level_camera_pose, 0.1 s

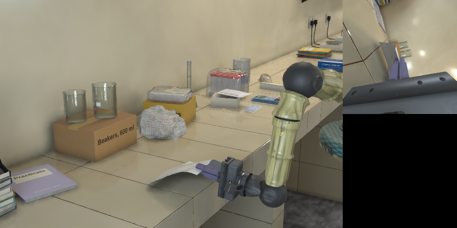R 79 552 1294, -85 -11 51, 8 -99 -8, 2. Camera 638, 0 28 96, 100 1 0
R520638573415489551508401492002

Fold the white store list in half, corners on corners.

R523645573413496549504400498000
